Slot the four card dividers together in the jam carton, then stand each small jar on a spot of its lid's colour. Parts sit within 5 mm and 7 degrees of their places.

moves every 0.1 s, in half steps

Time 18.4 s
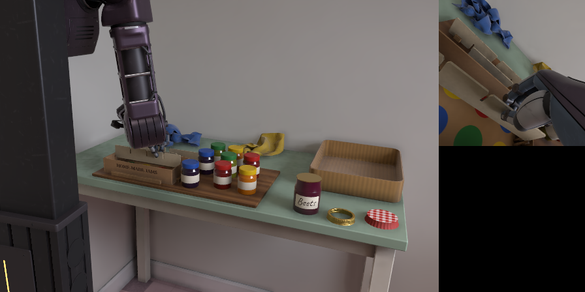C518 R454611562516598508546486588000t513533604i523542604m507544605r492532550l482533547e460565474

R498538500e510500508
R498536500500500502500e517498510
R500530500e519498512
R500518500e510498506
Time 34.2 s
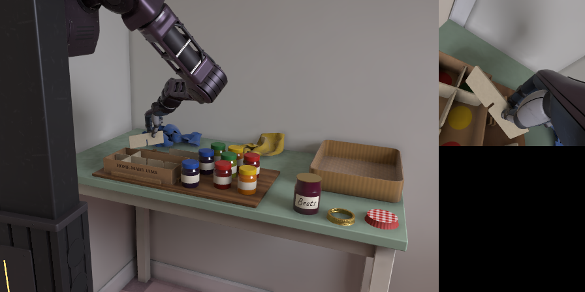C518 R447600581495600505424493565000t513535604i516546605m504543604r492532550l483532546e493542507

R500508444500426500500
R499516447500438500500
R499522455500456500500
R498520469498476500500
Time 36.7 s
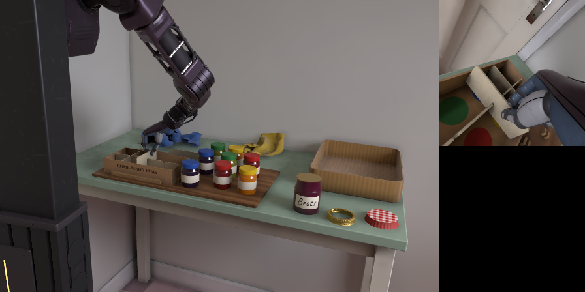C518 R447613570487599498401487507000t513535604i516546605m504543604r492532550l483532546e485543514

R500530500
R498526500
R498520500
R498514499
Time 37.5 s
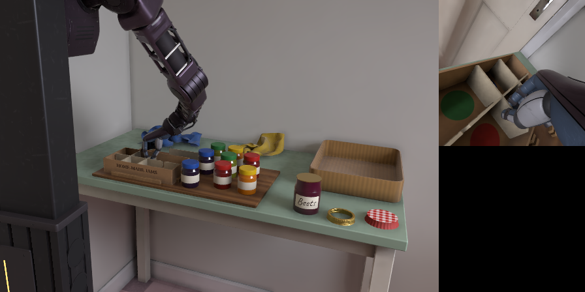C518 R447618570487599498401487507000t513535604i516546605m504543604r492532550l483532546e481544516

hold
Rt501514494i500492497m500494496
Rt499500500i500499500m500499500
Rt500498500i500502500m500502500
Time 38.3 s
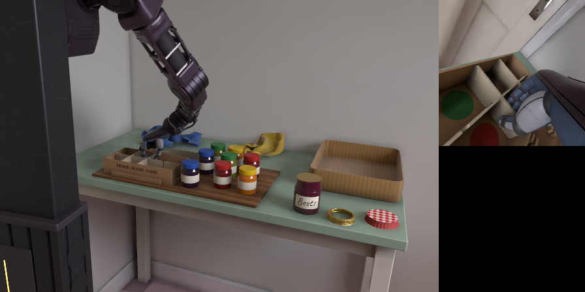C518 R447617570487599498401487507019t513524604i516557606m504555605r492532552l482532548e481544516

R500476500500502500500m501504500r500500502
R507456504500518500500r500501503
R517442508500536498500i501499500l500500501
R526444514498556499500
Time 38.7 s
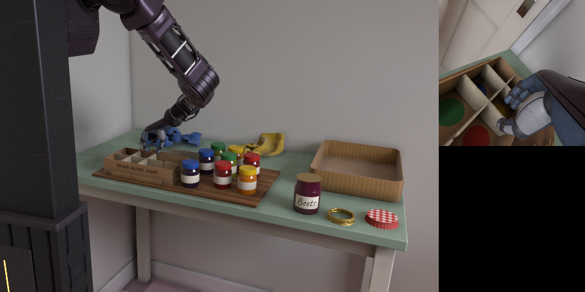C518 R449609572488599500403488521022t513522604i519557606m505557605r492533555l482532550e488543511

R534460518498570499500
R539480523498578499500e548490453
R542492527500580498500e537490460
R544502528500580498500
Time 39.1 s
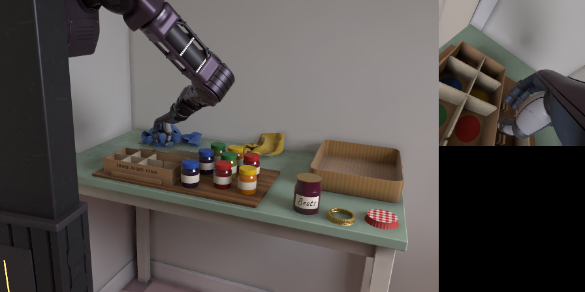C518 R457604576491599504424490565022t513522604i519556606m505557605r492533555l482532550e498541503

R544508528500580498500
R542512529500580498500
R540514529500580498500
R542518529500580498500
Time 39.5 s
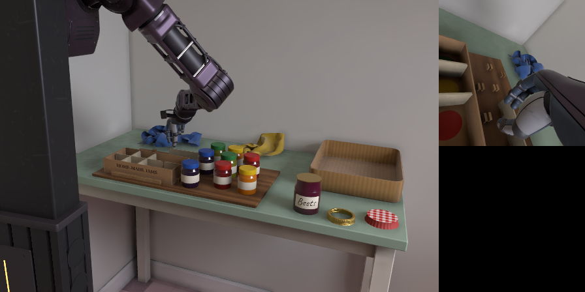C518 R465606582495600508466491593022t513522604i519556606m505557605r492533555l482532550e497544498

R542520529498580499500
R546522528497582497500
R546522528497580497500
R546524528499564496500
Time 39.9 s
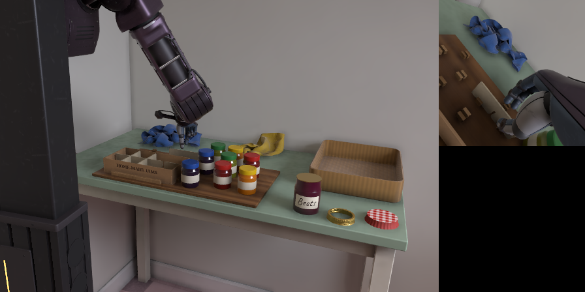C518 R474609587500600508515492599022t513522604i519556606m505557605r492533555l482532550e485553496

R544522526499546496500
R529516517497526497500
R513510509
hold
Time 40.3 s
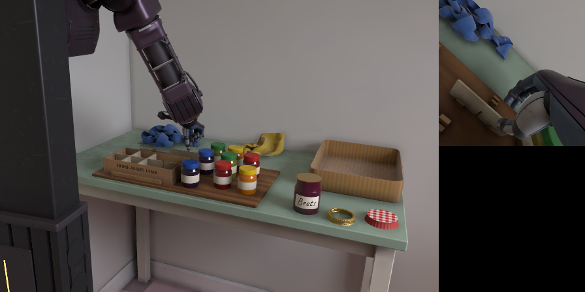C518 R479612590502600507530493595022t513522604i519556606m505557605r492533555l482532550e479555500

R498502499500500500500
hold
hold
hold
R498520499t500504500i501494499m500496500
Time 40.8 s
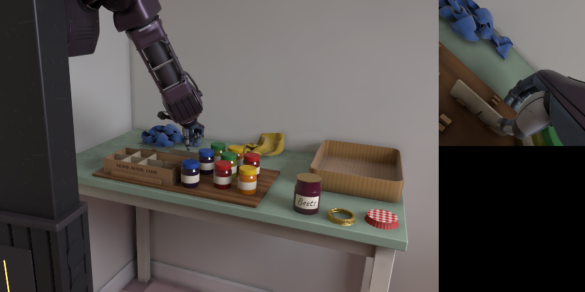C518 R479612590502600507530492595022t513522604i519556606m505557605r492533555l482532550e479555499

R498534499
R498542499i500494499
R500534498t500503500i500496500m500496500
R498522499t500503500i500496500m500496500
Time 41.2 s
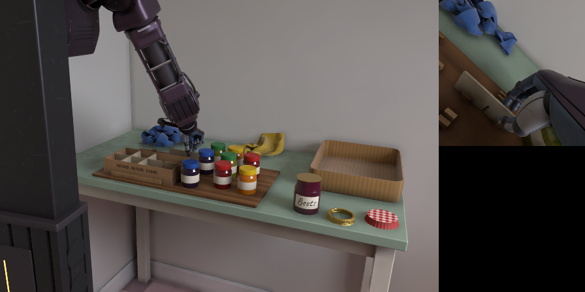C518 R479618590502600507530493595013t513525604i520550605m505552605r492533555l482532550e477555501

Rt499503500m500496500
Rt499504500i500496500m500496500
R500502500i500496500m500496500
Rt500504500i500496500m500496500
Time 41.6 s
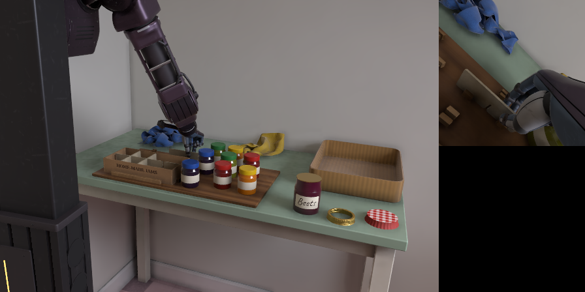C518 R479619590502600507530493595004t512529604i520546605m505547605r492533555l482532550e476555501

Rt500504500i500496500m500496500
Rt500501500i499500500m500496500
Rt501509497i498495498m500497498
Rt503520491i497490495m500493495r500500498l500500498
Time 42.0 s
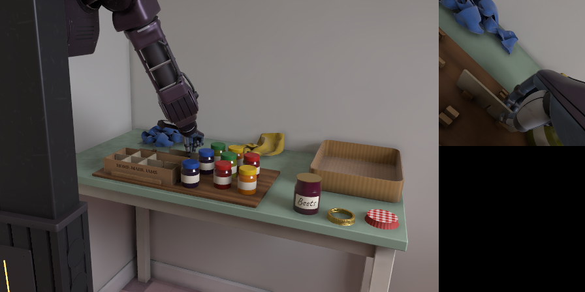C518 R479619590502600507530492595000t512531604i520544605m505543605r492533555l482532550e476555501

Rr500499495
Rt502517492
Rr500498496
Rt501516493
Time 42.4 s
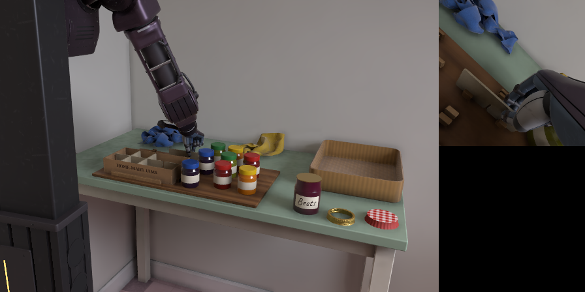C518 R479619590502600507530492595000t513533603i521544605m506543604r492532550l482532548e476555501

hold
hold
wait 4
R498484499
R498466499501496498500
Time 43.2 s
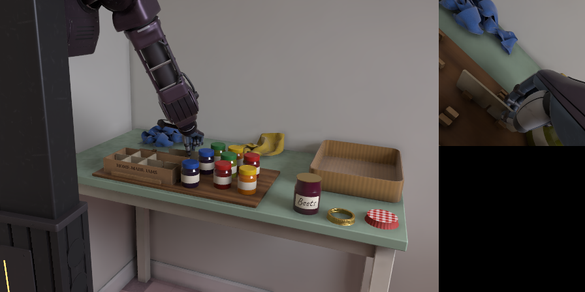C518 R479617590502600507530492595000t513533603i521544605m506543604r492531549l482532548e476555501

R497444495501478498500
R491436488500456500500
R487436481500436500500
R481448474498426500500
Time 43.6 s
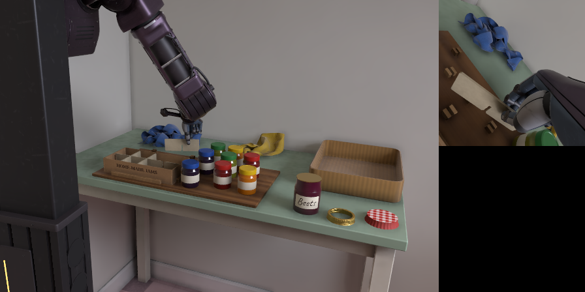C518 R477606587501600508502492600000t512533603i520543605m506544604r492531549l482532548e487552497

R477462465500422500500
R471472460498422500500
R470484456498422500500
R468490456498420500500
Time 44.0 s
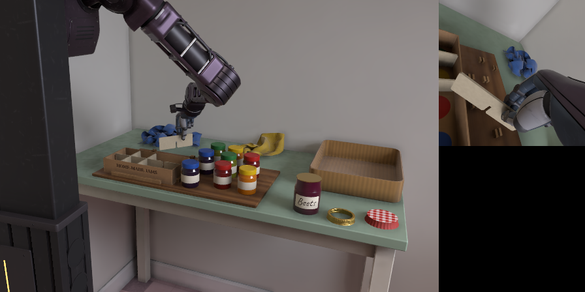C518 R472601580498600507453493588000t512533603i520543605m506544604r492531549l482532548e501541496

R468498454500420502500
R468500454500420502500
R466504455500422500500
R466506455500424500500
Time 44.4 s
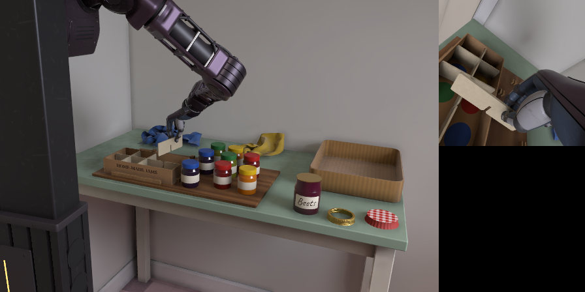C518 R466601571495600505416493554000t512533603i520543605m506544604r492531549l482532548e504537498

R466516457498438500500
R472522462498456500500
R482518476498476500500
R491510490500490500500
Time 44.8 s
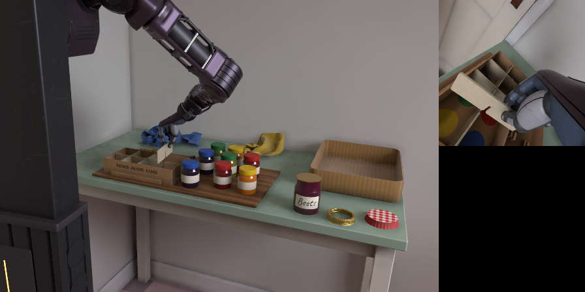C518 R462604565493600502405493530000t512533603i520543605m506544604r492531549l482532548e502538500

hold
R498502500
hold
R498504500498506500500
R499506502495518503500
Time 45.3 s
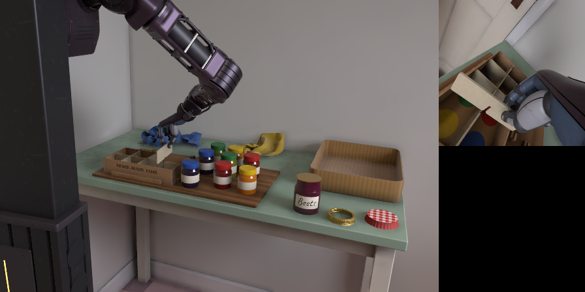C518 R461604565493600502406493532000t512533603i520543605m506544604r492531549l482532548e502538500

R499510502495522503500
R500512502
R500518500
R498526500
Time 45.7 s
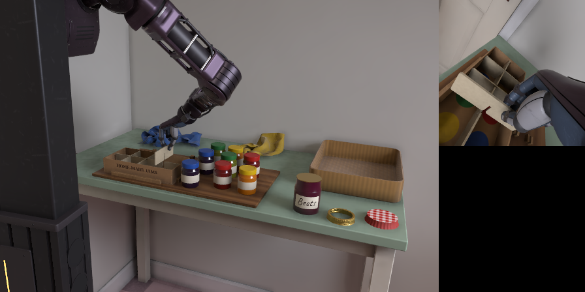C518 R462606565492600501409492540000t512533603i520543605m506544604r492531549l482532548e502539499

R498528499
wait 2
R498502500
hold
R498504500
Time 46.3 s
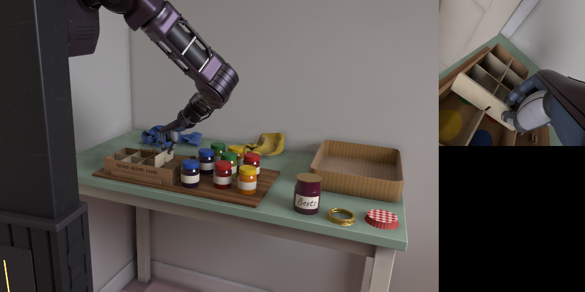C518 R462609565492600501409492540000t512533603i520543605m506544604r492531549l482532548e500541499

R498510500
R498516500
R498522500
R498524500
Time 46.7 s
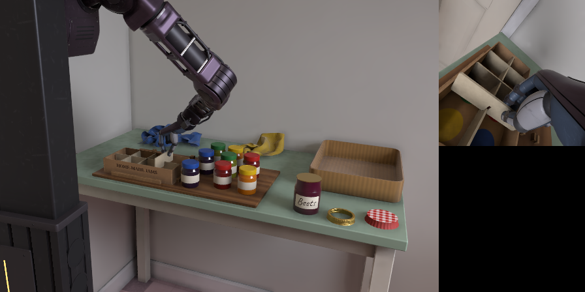C518 R461611565492600501409492540000t512533603i520543605m506544604r492531549l482532548e499542500

R498528499
R498530499
R500528500
R500520502
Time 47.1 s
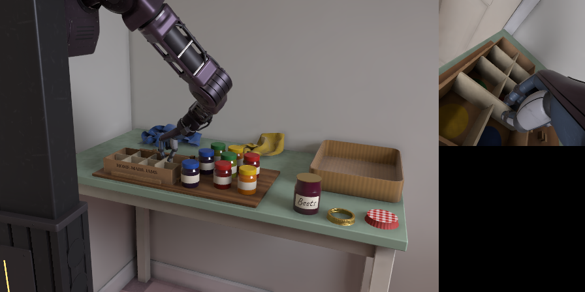C518 R461616565492600501409492540000t512533603i520543605m506544604r492531549l482532548e496544501

R498512500
hold
hold
hold
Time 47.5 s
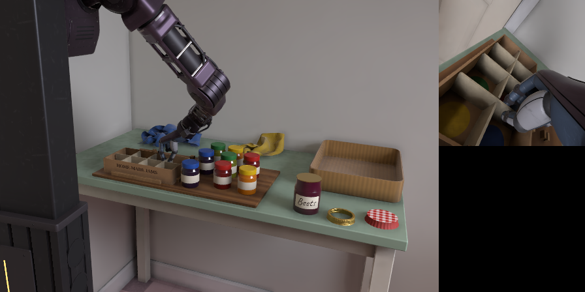C518 R461618565492600501409492540000t512533603i520543605m506544604r492531549l482532548e495544501

R500502500t501512495i498493497m499495497
R500504500t500504499i499498499m500498499
Rt500499500i500501500m500501500
R498500500t500497500i500503500m500503500
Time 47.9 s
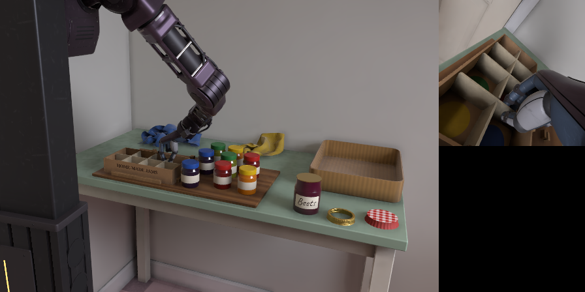C518 R461618565492600501409492540000t512532604i521544605m507544604r492531549l482532548e495544501

Rt500495500i500505500m500505500
R498498500t500482500i500519500m501519500r500501503l500500501
R498496500t500472501i502529501m500526501
R500490500t500475501i501526501m499523502r500502504
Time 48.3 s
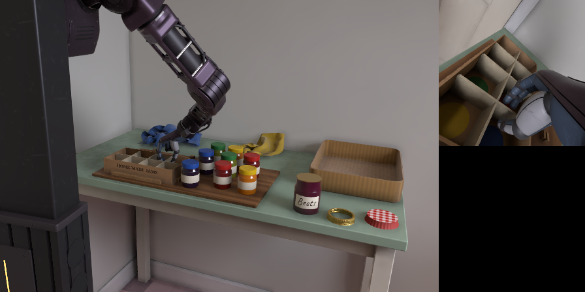C518 R461617565492600501409492540031t512517604i521560606m507561605r492532551l482532548e495544501

R500480500i499517500m498517501r500501503l501500501
R504470501500502500500
R515460502500512498500
R532454502497524497500r500501501l500500501
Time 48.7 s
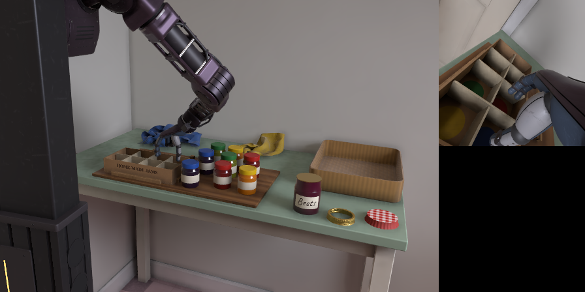C518 R463612566492600501410493542063t512501605i520577606m505577606r492533554l482532549e499542499

R547458505497536497500
R555468507497544497500
R562478507499550496500
R564484507499550494500
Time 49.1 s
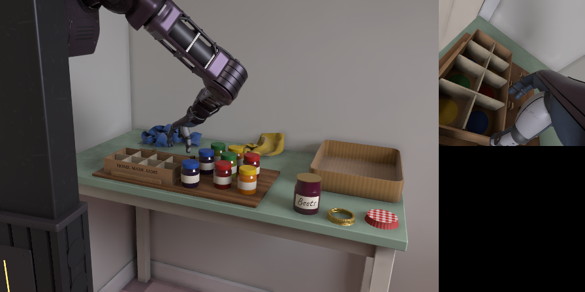C518 R473605567495600501424496564064t512501605i520577606m505578606r492534555l482532550e506537494

R566490506497550495500e527476477
R566494508497550497500
R566496508497548497500
R564496507499542496500
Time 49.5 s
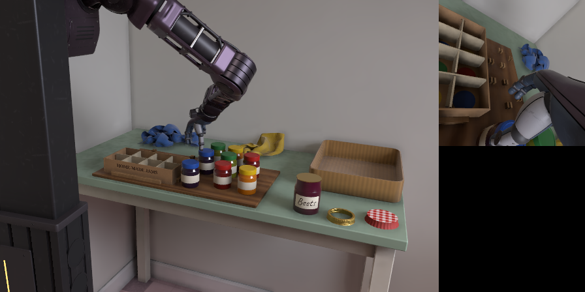C518 R486603568498600500448499585064t512501605i520577606m505578606r492534555l482532550e510533490

R551496506499528496500
R538498505500514498500
R519500503
hold
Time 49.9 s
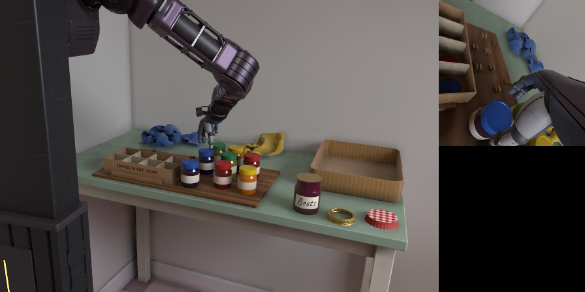C518 R494602569500600500460500592064t512501605i520577606m505578606r492534555l482532550e511532488

hold
R498502500
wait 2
R496518499t500504500i500496500m500496500
R494534500501502498500
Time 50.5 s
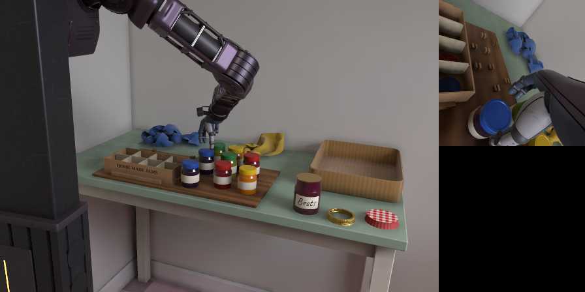C518 R494603569500600500460500591063t512502605i520577606m505577606r492534555l482532550e511532489

R494542500m500495500
R498536500t500503500i500496500m500495500
Rt500503500i500496500m500495500
Rt500503500m500495500
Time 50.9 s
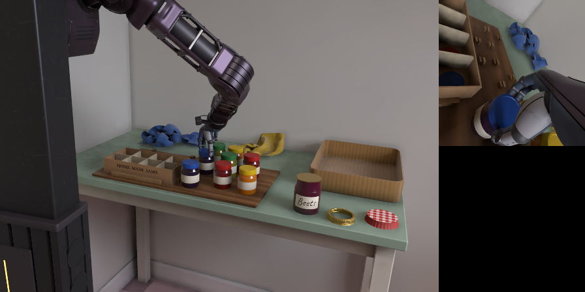C518 R493609569500600500460500592052t512506605i520571606m505571606r492534555l482532550e508536490

R498502500t500503500i500496500m500495500
Rt500504500i500496500m500494500
Ri500496500m500500499
Ri500499500m500498499
Rt501513499i499495499m500494498r500500499l500501498
Rt501521497i499491499m500488498r500500497l501500498
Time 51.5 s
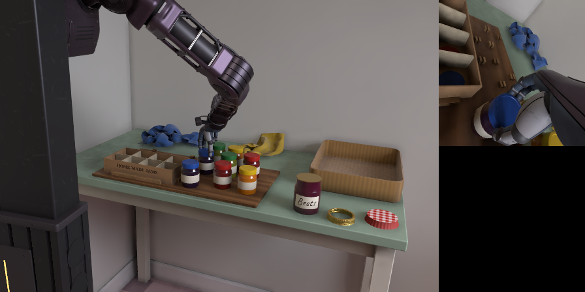C518 R493609569501600500460500592047t512508605i520569606m505568605r492534555l482532550e508536490

Rt502523496i499489498m500488497
Rt502523496i499487498m500486497l501500498
Rr500500498
R498492499t501523496r500500498l500500498
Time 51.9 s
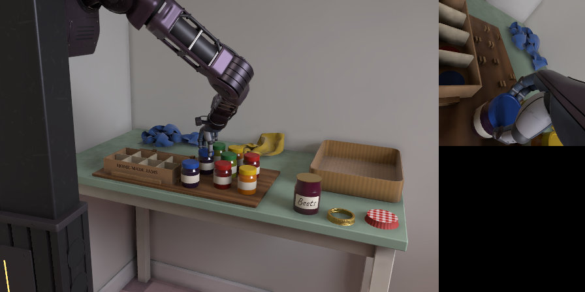C518 R493609569501600500460500592045t513509605i520568605m505567605r492534552l483533547e508536490

R498476499498498500500r499500498l500500498
R498450499
R494424500r500500498l500500498
R470416497500500502500
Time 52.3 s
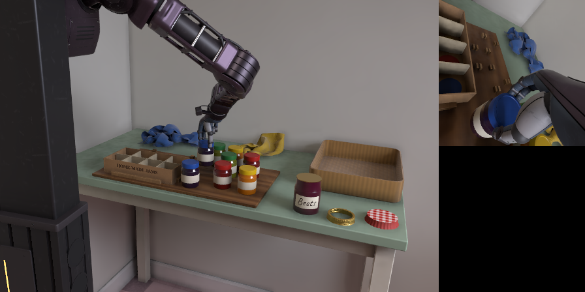C518 R493600569500600499460501591045t513509605i520567605m505567605r492533550l482533545e511532488

R436426493
R406452487r500501499l500501499
R389474485
R383490484
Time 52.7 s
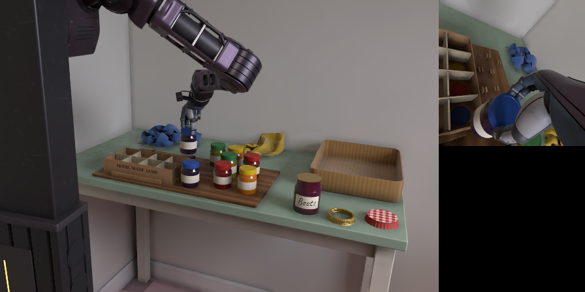C518 R476591566500600500460500592045t513509605i520567605m505567605r492534548l482534544e512531486

R378498483
R378500483r499501499l500501499
R378500483
R381502485
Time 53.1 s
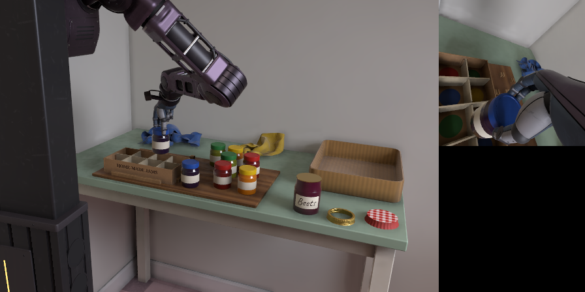C518 R457591564500600500460500592045t513509605i520567605m505567605r491535548l482534543e505541488

R383506484
R395512485
R418520488
R449520492
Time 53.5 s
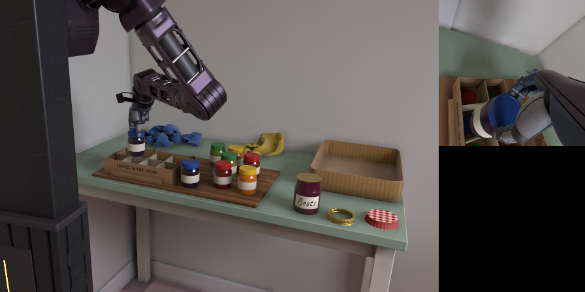C518 R436593561500600500460500592045t513509605i520567605m505567605r491535547l482535543e493550491

hold
R494504500
hold
hold
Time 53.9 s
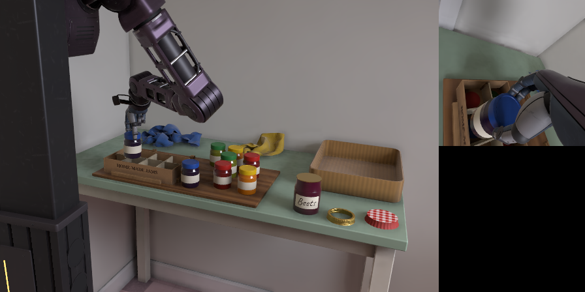C518 R435594561500600500460500592045t513509605i520567605m505567605r491535547l482535543e491551491

R500504502
R503508503501500498500
R502514501
R500520500501500498500
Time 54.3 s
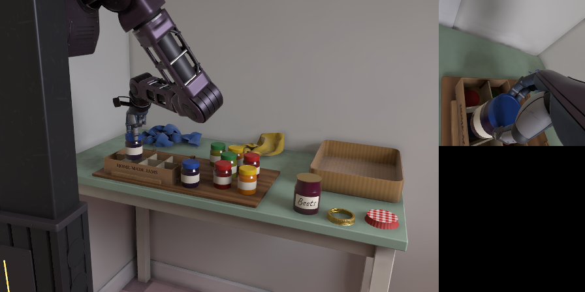C518 R435596561501600500460500592045t513509605i520567605m505567605r491535547l482535543e491551491

R498530499e498502499
R498540500
R498548500
R500550500
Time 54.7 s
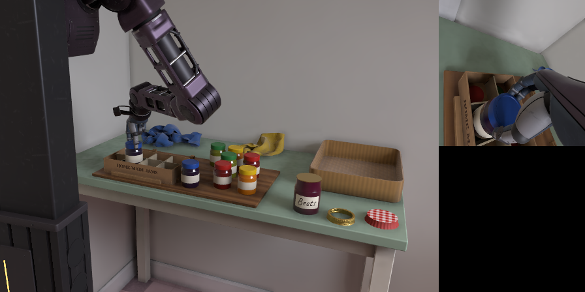C518 R435603561501600500460500592045t513509605i520567605m505567605r491535547l482535543e490552490

R498542499
R498530499
R498516500
hold
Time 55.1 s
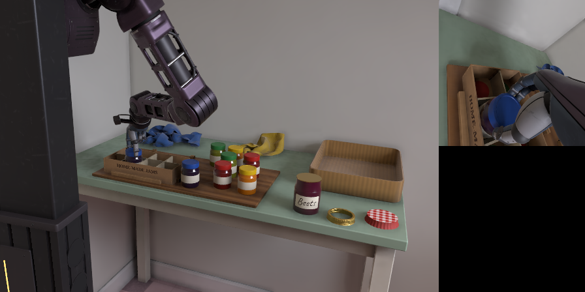C518 R435609561501600501460500592045t513509605i520567605m505567605r491535547l482535543e488553490

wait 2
R500502500t500512499i499494500m500494499
R500504500t501500500i500499500m500499500
Rt500498500i500502500m500502500
R500500498t500496500i500504500m500504500
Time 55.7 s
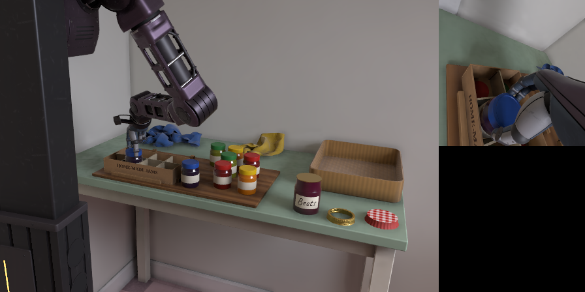C518 R435609561501600501460500592049t513507605i521569605m505568606r491535547l482535543e488553490

R500492498t500491500i500510500m500511500r500500501l500500501
R500480500t500492500r500500503l501498502
R509458504t500496500m500507500r500499503l500499504
R525440510i499501500m500502500r500499506l500499503
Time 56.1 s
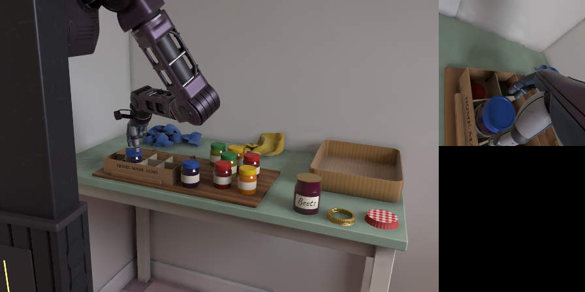C518 R436603561501600501460500592066t513500605i521578605m505578606r491535550l482533546e489553490

R555442521r500499504
R582458531r500500504l500500501
R601480539t500501500r500500502l501500501
R605498541
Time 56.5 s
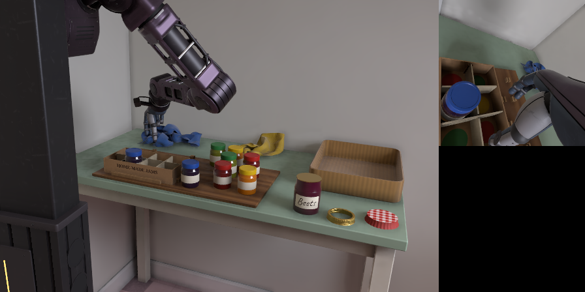C518 R451596567501600500460500592065t513501605i520578606m505578606r491534555l482533547e498545492

R608510543r500500501l500500501
R608516543l500500501
R610516542500502502500l500500501
R610516542l500500501
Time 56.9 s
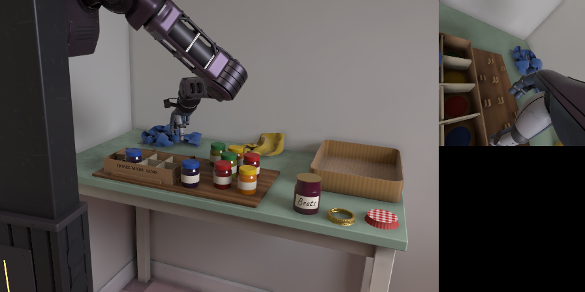C518 R472598575500600500460500592064t513501605i520577606m505578606r491534555l482533548e505538494

R607516541l500500501
R607516541
R607516541l501500501
R603516540
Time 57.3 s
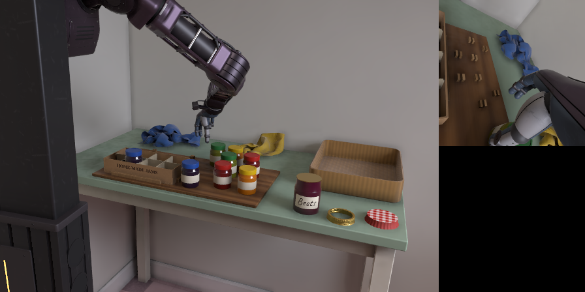C518 R492601583500600500460499592064t513501605i520577606m505578606r491534555l482533549e507533500

R585514534
R564510525
R536506513
hold
